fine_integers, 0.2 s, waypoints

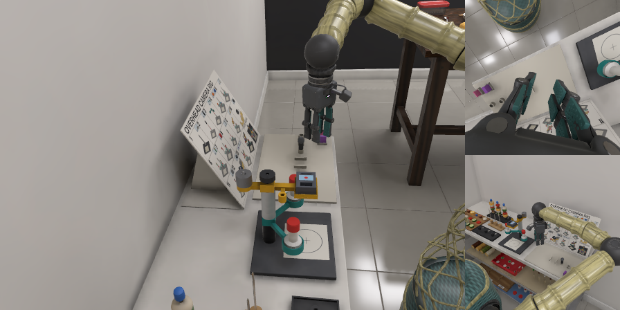R 646 6 965, 0 1 -100, 68 74 1, 36. Camera 706 971 1529, 16 -82 -55, -99 -14 -8
64579,602,96489,-11375,-29280,-195,3563

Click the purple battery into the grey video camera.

63875,-4599,94814,-8443,-30207,-72,3564
